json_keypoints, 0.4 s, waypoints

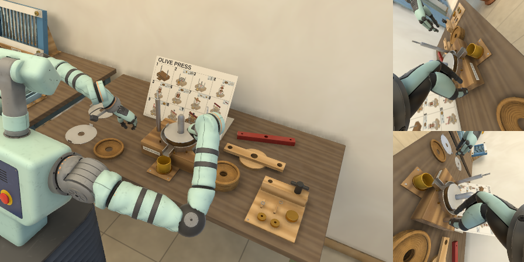R 492 -389 970, 37 -11 -92, 37 93 4, 6, tips 13 26 104, 13 53 106, 6 37 60. L 458 -95 939, 27 16 -95, -35 93 6, 6, tips 13 -26 104, 13 -53 105, 6 -35 61. Base. Camera -312 -760 1720, 71 34 -62, 46 -89 5
{"right": {"points": [447.4, -375.6, 1080.3, 487.3, -400.8, 969.2, 497.1, -376.4, 970.3], "thumb": [12.7, 25.9, 104.4], "index": [13.1, 53.1, 105.6], "middle": [5.6, 36.6, 60.4]}, "left": {"points": [424.6, -114.6, 1053.1, 453.0, -82.8, 940.2, 462.0, -107.0, 938.6], "thumb": [12.7, -25.6, 104.2], "index": [12.9, -53.1, 105.4], "middle": [5.6, -35.3, 61.1]}, "base": [0.0, 0.0, 0.000]}

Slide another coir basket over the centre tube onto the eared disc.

{"right": {"points": [475.4, -467.8, 1079.8, 500.3, -479.1, 962.2, 515.0, -457.2, 966.3], "thumb": [12.9, 26.2, 104.7], "index": [13.1, 53.0, 105.6], "middle": [5.6, 36.6, 62.8]}, "left": {"points": [458.0, -9.5, 1067.0, 466.7, 15.9, 949.2, 479.7, -7.2, 948.2], "thumb": [12.5, -26.0, 104.2], "index": [12.7, -52.4, 105.4], "middle": [5.6, -35.4, 61.5]}, "base": [-0.1, 0.2, 0.000]}
